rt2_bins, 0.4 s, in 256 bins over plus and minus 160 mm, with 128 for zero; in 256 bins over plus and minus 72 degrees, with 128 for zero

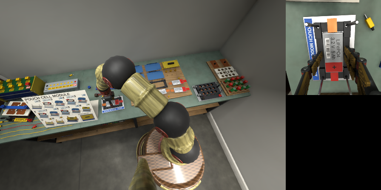R 445 426 37, -1 2 -100, 99 12 -1, 61. Camera 40 192 942, 45 -5 -89, -9 -100 0

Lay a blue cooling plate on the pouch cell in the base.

0 129 127 176 128 128 128 136
